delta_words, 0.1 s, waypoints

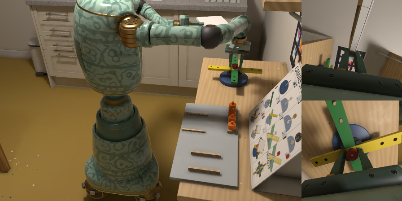R 381 782 1393, 0 100 0, -95 0 31, 37. L 250 695 1688, 100 3 -4, 3 -100 1, 15. Base. Camera 870, -3 57 82, 100 5 0

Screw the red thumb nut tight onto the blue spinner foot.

R right 0 ccw 17 L left 1 down 1 ccw 1 close 8 B500500500
